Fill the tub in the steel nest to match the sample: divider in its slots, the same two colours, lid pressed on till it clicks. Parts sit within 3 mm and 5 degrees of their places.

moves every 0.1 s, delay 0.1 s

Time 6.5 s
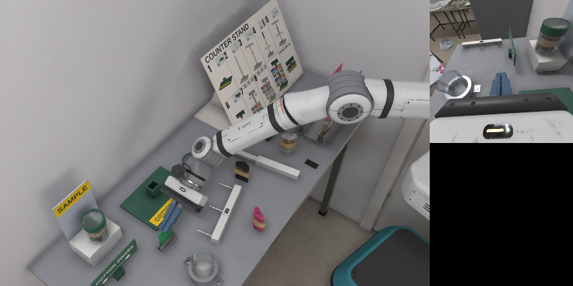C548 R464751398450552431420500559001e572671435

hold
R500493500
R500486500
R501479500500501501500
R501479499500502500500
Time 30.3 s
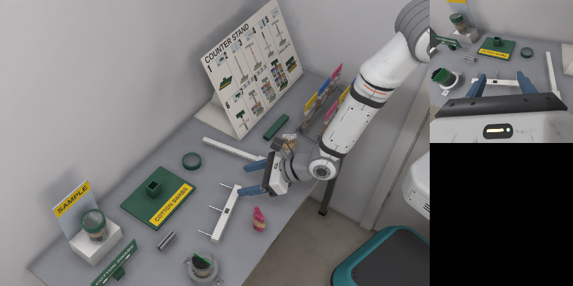C548 R516737428422558523528500596069e595616419

R518501528500520500500
R518501528500520500500
R519502528500520499500
R519503528500520499500
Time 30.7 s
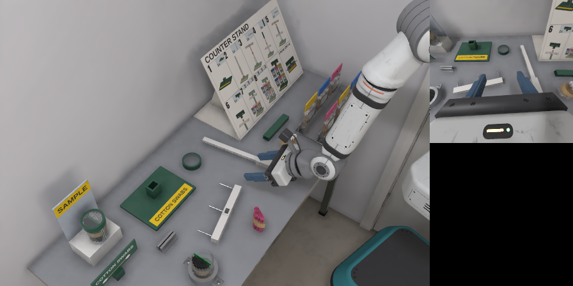C548 R524737440432559544554500584069e595615419

R519503528501520500500
R519503528501520500500
R520504528500519500500
R520504528500519500500
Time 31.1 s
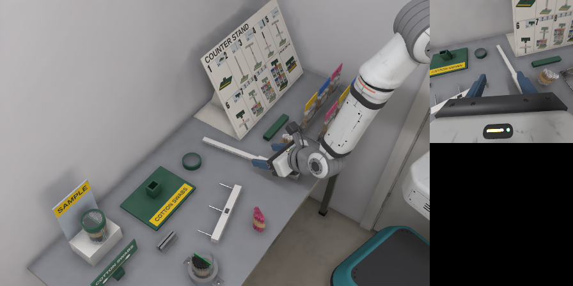C548 R532739452447559561576499565069e594617420

R521504527500520500500
R520504526500520500500
R520505526500520500500
R521505527500520500500
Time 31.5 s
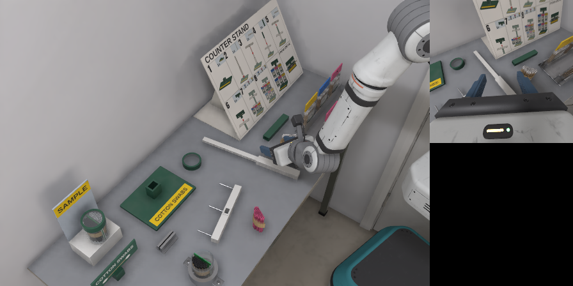C548 R540740463466559573591500542069e592618423

R521505526500519500500
R520505525500519500500
R519505522500517500500
R516504519500515500500
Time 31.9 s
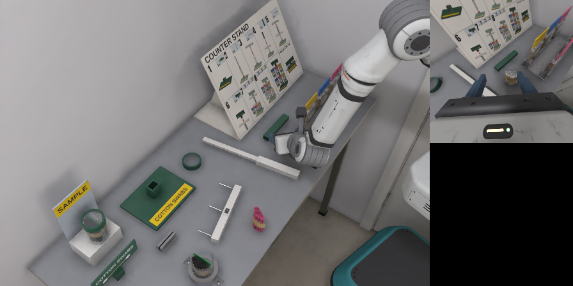C548 R549743474488559580599500515069e590621428

R511503513500511500500
R507502508500507500500
R503501504
hold
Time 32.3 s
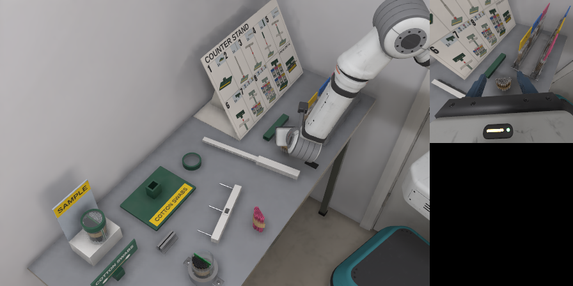C548 R554744480501559580600500498069e588623432

hold
hold
R500503501500500500492
R500507503
R500513506
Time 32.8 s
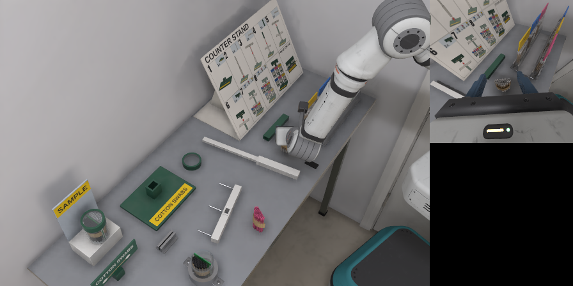C548 R554745481502559580600500498069e588624432

R501516507
R501515506
R500510504
hold
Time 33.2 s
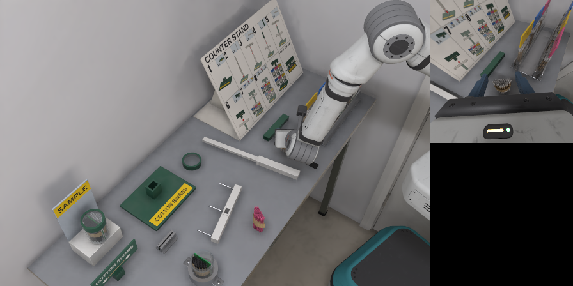C548 R554751484502559580600500498061e585628434

hold
R500500500
R500500500500499500482
hold
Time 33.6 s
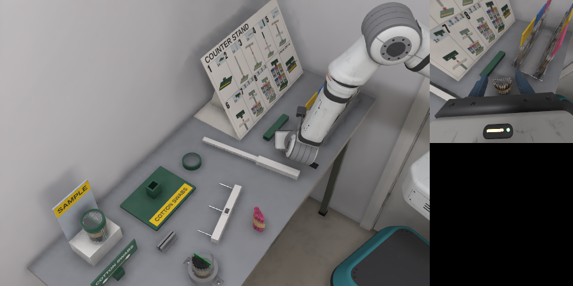C548 R554752484501559580600500498061e585629435

R500499500500500500500
hold
R500500500
hold
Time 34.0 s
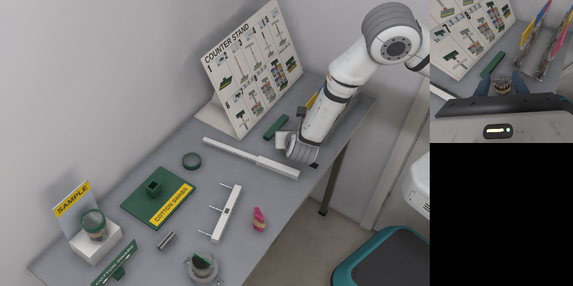C548 R554752484501559581600500498048e585629435

hold
R500500500500500500493
R500500500500500500504
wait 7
R500495500
R499489499500499500500
R497487495500497500500
R494488491500494500500
R488489485500489500500
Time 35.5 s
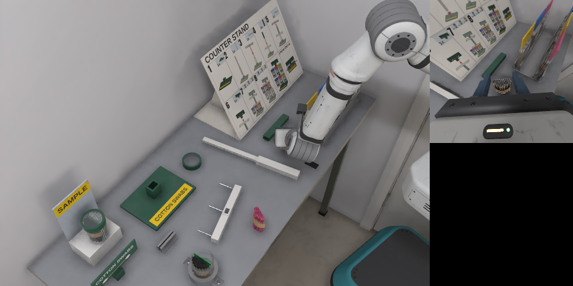C548 R554748483500559580600500500048e586626434

R484488480500485500500
R481486476500482500500
R480485474500480500500
R479486473500480500500
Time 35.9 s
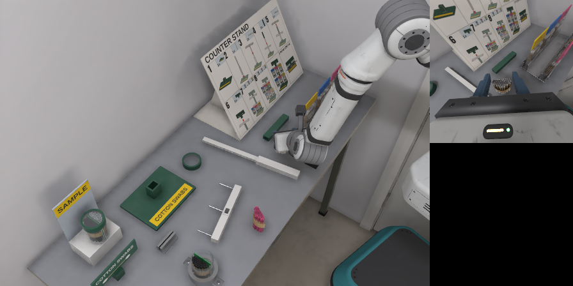C548 R548743475484559579598500520048e590621429

R479487472500480500500
R479487472500480500500
R480487472500480500500
R480488472500480500500
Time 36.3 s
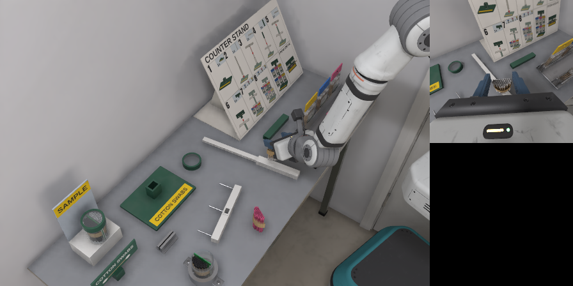C548 R539738464462559571588500547048e594616424

R480489472499480500500
R480489472499480500500
R480490471500480500500
R480491470500480500500
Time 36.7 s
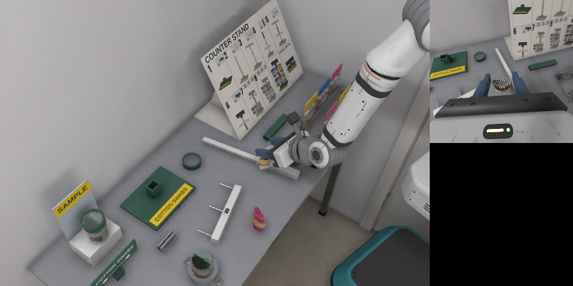C548 R531733452444560557571500570048e598611422

R480492470500480500500
R481492471500480500500
R481492471499480500500
R481493470499480500500
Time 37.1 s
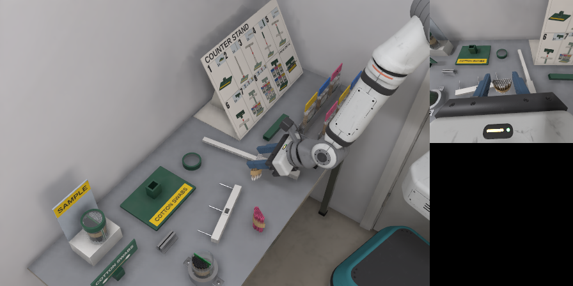C548 R522729439430559539548499588048e600609421

R482495470500479500500
R482496470500479500500
R482496470499480500500
R482497470499480500500
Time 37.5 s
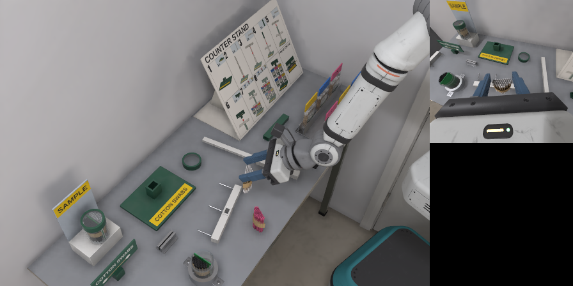C548 R515727427422560517520499598048e601608422

R483498470500480500500
R483498470500480500500
R484499470499480500500
R484499470499480500500
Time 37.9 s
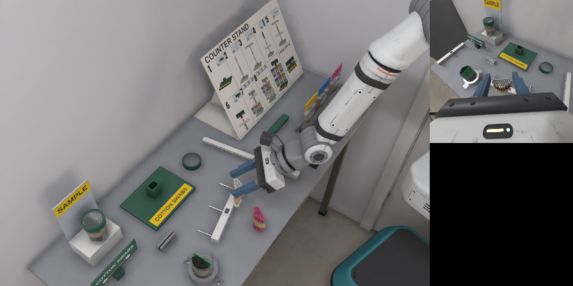C548 R507726414420560494492499600048e600610422

R484500470499479500500
R484501469499479500500
R484501470499480500500
R485502470500480500500
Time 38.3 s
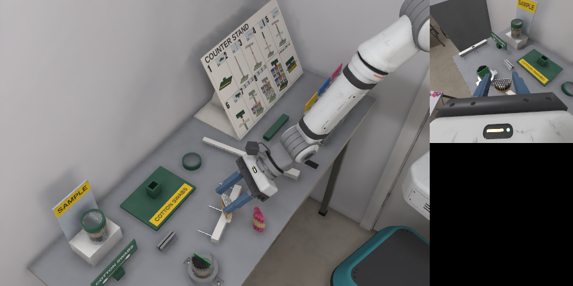C548 R501726401425560471463500593048e596613423

R485502470500480500500
R485503470499480500500
R486504471499480500500
R487504473500481500500
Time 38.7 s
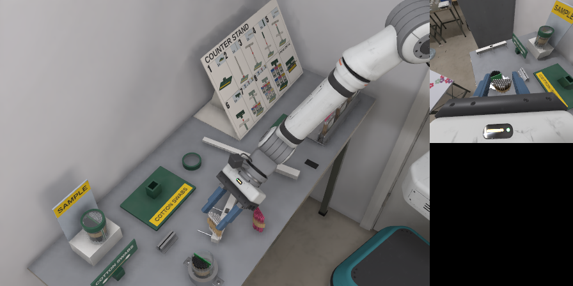C548 R494727389437560451439500579048e591620423

R489503476500483500500
R492503483500487500500
R496505489500492500500
R498505495499496501500
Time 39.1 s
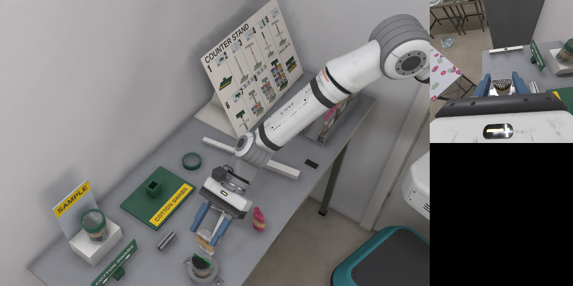C548 R490729379450560437422500562048e586629422

R499505498
R500503500500500500500
hold
hold
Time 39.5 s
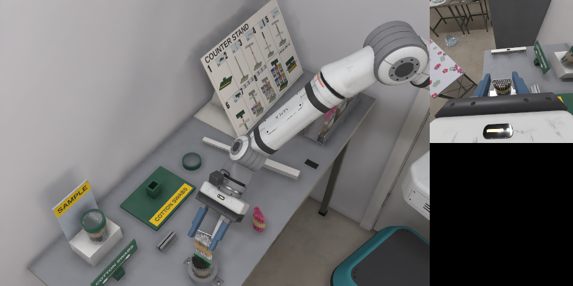C548 R489731378452559435420500559048e584631422

hold
hold
R500502500
R499504500
R499505500
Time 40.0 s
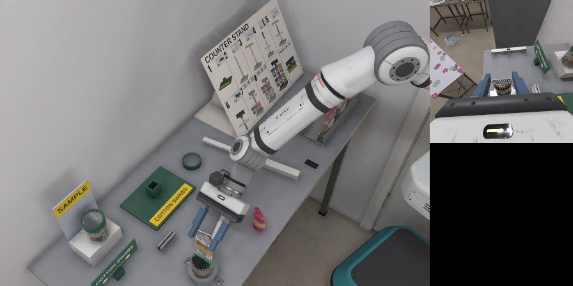C548 R489731378452560436420500559048e584631422

R500505501
R500505501
R500505500
R500505500
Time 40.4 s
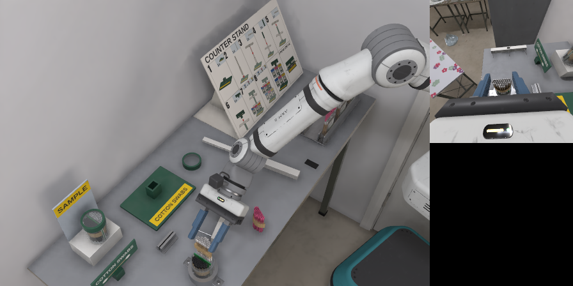C548 R489733378452560436420500559048e583633422

R500504500
R500502500
hold
hold
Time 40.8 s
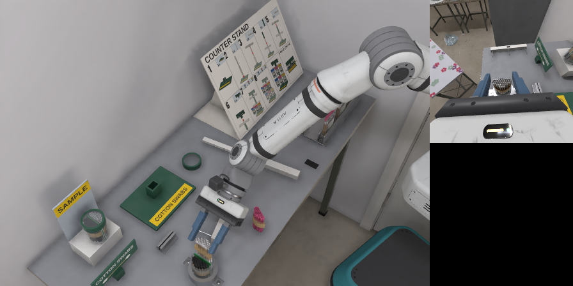C548 R489735378452560436420500559048e583634422

R500503500
R500508500
R500515500
R500519500
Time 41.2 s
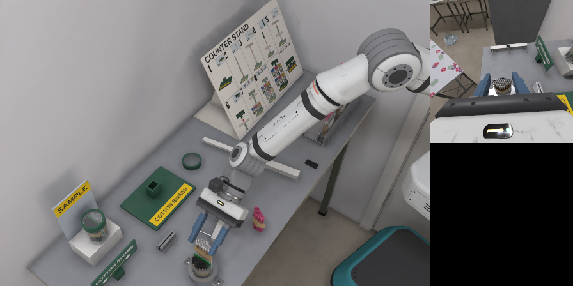C548 R489737378452560436420500559048e582635422

R501522500
R501522500
R500517500
R500511500500500500514
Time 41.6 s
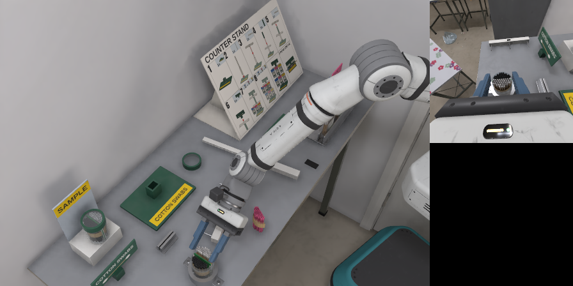C548 R489746378452560435420500559048e580641421

R500505500500500500509
hold
hold
hold
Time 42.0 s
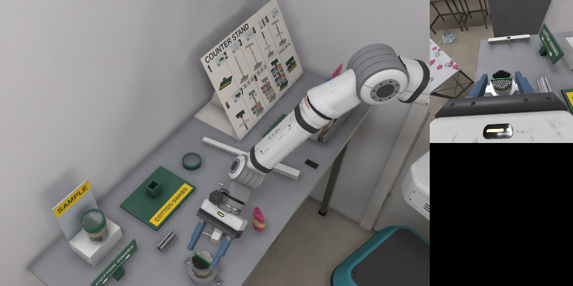C548 R489748378452560435420500559057e579644421

hold
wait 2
R500492500
R500485501
R500483505500502500500
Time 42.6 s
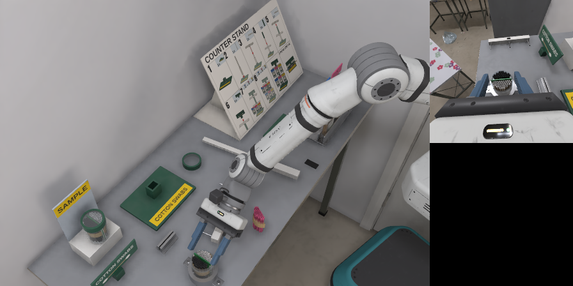C548 R489746378452560435420500559057e579643421

R499487511500504500523
R497491522500508500500
R496494533500512500500
R496495544500516501500
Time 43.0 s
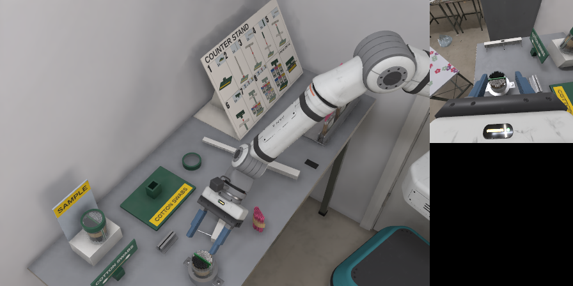C548 R488741384447560440425500566066e581638423

R495497551500518501500
R494499554500519500500
R494501554500520500500
R495503554500520501500
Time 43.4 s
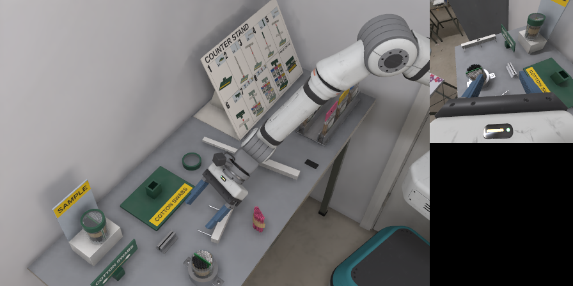C548 R486740406433559455444500583080e583633430

R496506554500520501500
R495510556500520500500
R495512555500520500500
R496515555500520501500
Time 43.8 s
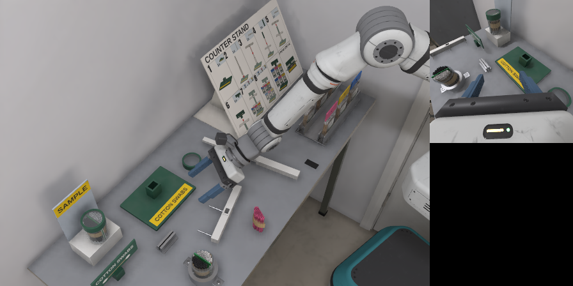C548 R484743429423559476470500595080e583633437

R496517555500520501500
R496520555500520501500
R497521554501520501500
R498522549501518500500
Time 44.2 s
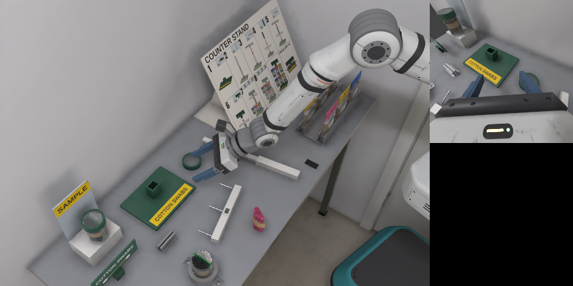C548 R482751451418558498498500600080e581638444

R498519542500515500500
R498514529500511501500
R499509518500507501500
R500504508501503500500
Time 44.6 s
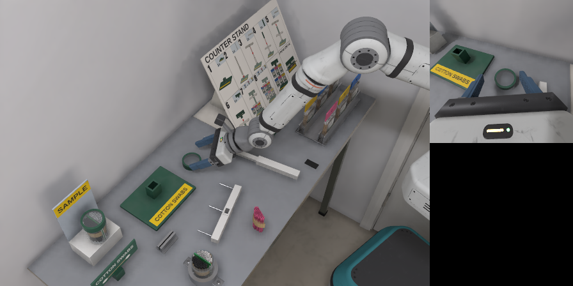C548 R481758467419557514517500598080e579646448

hold
hold
hold
hold
R498503500500500500492
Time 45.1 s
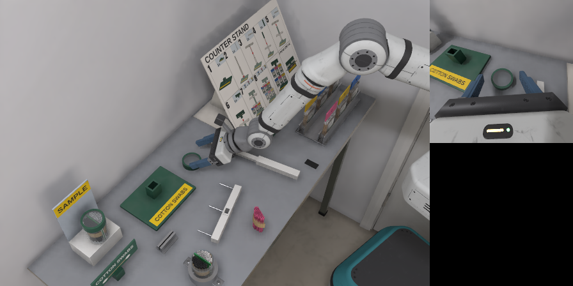C548 R482759468420557516519500598080e579647449

R496507501
R493513502
R492516502
R493515502
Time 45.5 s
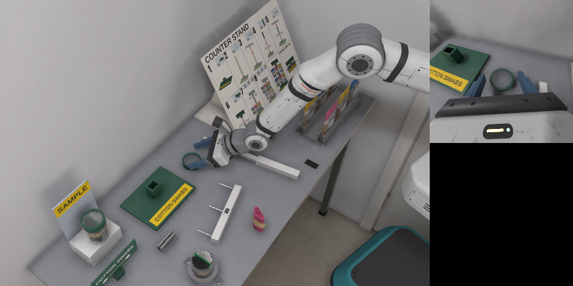C548 R479763469420557516519500598072e578651449

R496510501
R498504500
hold
hold
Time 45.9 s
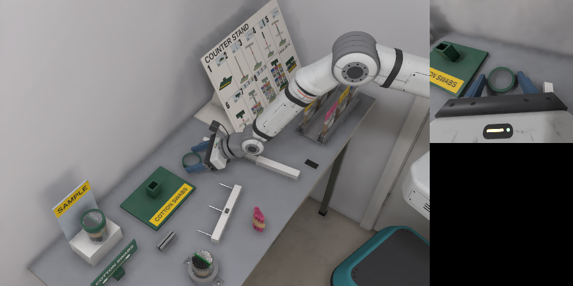C548 R478766469420557516519500598072e576656449

R500499500500500500478
hold
hold
R500500500
hold
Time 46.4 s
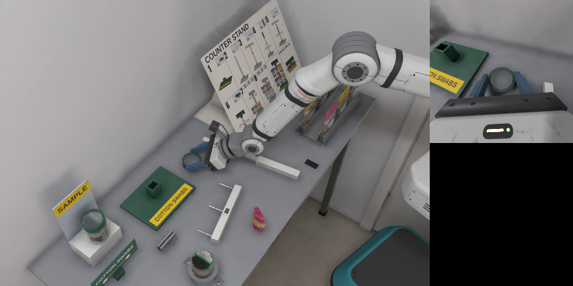C548 R478766469420557516519500598059e576656449

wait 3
R500495500
R501489499
R501485493
R502485485
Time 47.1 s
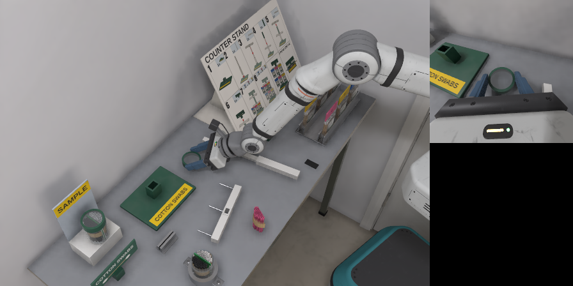C548 R478764469420557516519500598059e577654449

R502482474
R504479465
R505477457
R505477452
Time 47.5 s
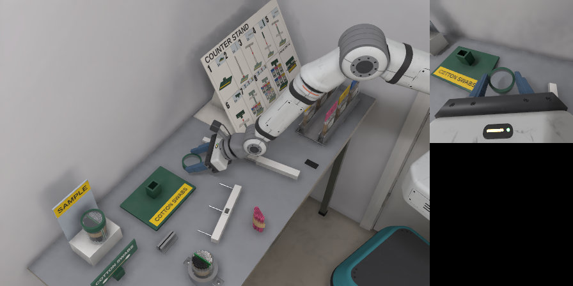C548 R479757459420557516519500598059e578646443

R505477449
R506479448
R506482448
R506484447
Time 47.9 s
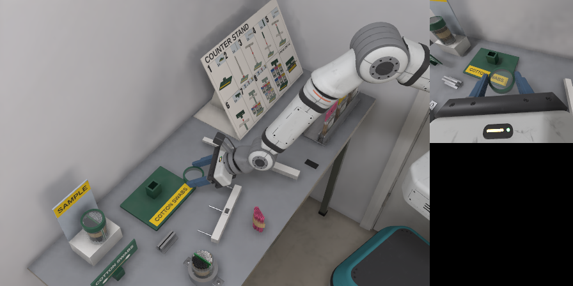C548 R481748438420557516519500598059e581637429

R506487446
R506489446
R506493445
R505495445
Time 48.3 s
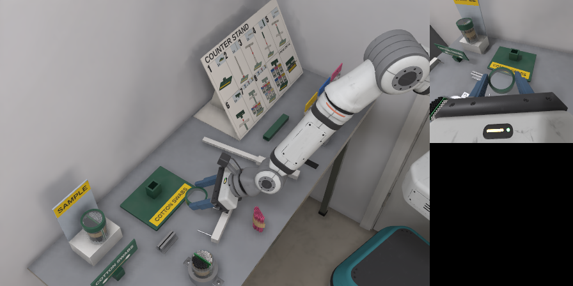C548 R484742416420557516519500598059e584633415

R506499444
R506502445
R505503450
R505504457
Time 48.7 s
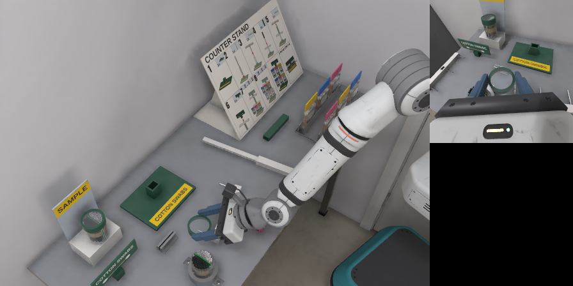C548 R486741393420557516519500598059e587634402

R504505469
R502506480
R501506491
R500506498
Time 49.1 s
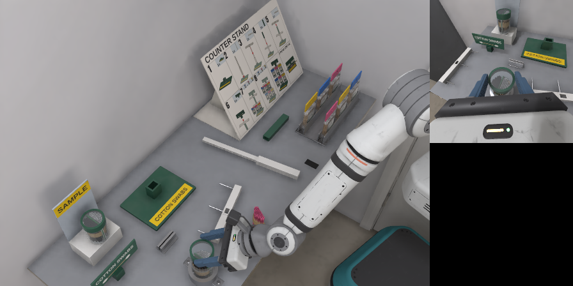C548 R488743379420557516519500598059e589637393

R500503500
hold
hold
hold
R500501500
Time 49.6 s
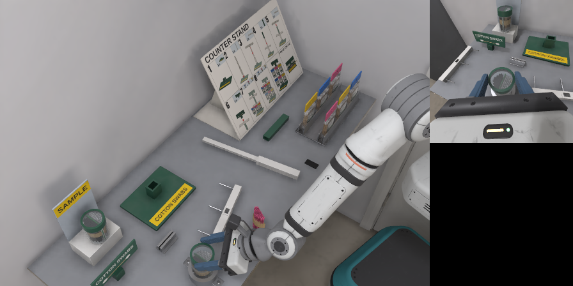C548 R488745378420557516519500598059e588639393

R500503500
R500504500
R500505500
R500506500
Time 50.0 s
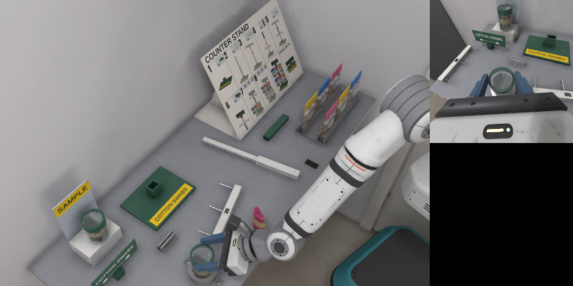C548 R488746378420557516519500598059e588640392

R500506500
R500505500
R500505500
R500505500
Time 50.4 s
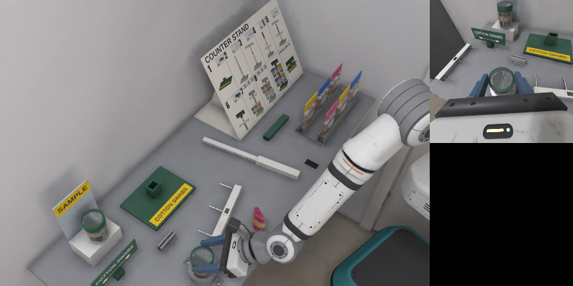C548 R488749378420557516519500598059e587641392

R500506501
R501506501
R501508501
R500510500
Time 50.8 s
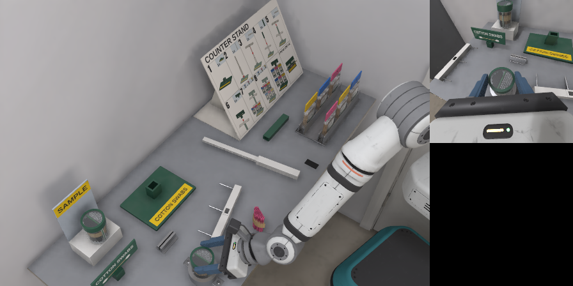C548 R488749378419556516519500598059e587643392

R500512500
R501513501
R499501500500500499500
R500501500
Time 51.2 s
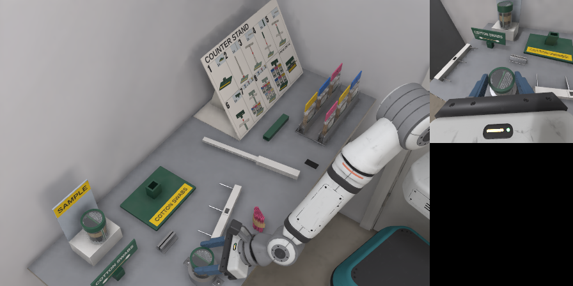C548 R488750378418555516519500598059e587644392

hold
hold
hold
hold
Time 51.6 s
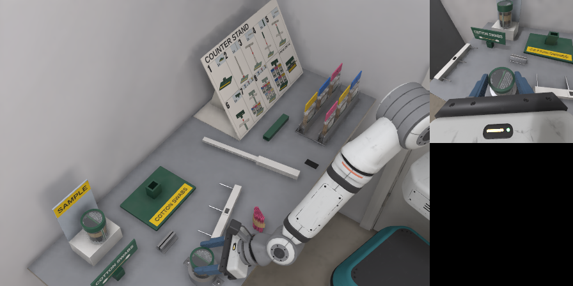C548 R488750378419556516519500598059e587643392

R501501501500500499515
R501501501500500499511
hold
hold
R500497500
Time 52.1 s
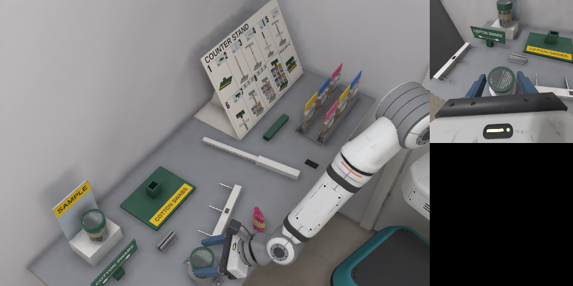C548 R488750378419557516519500598070e587643392

R500490500
R502483500
R507477499
R513472497500500500520
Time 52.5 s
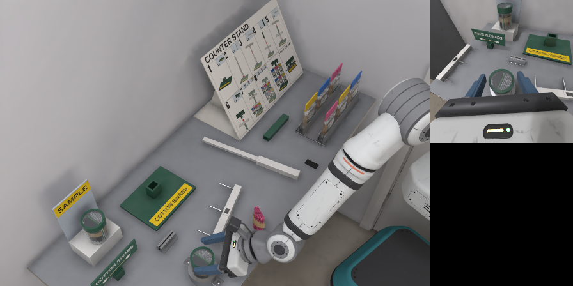C548 R488747378419557516519500598070e588640392

R522465495
R531462494
R538468493
R538478493
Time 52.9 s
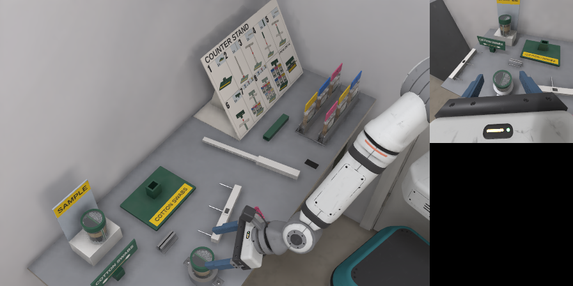C548 R497733377419557515519500598085e596626392

R529490494
R518497496
R508501499
hold
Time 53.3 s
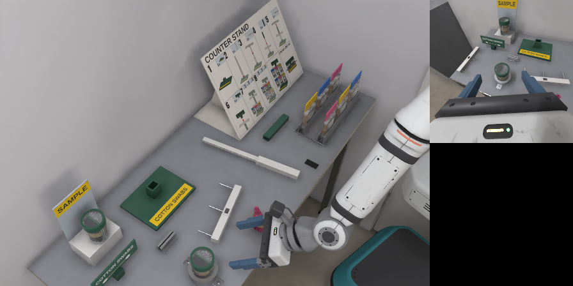C548 R509727374419557516519500598090e603618391

hold
hold
hold
hold
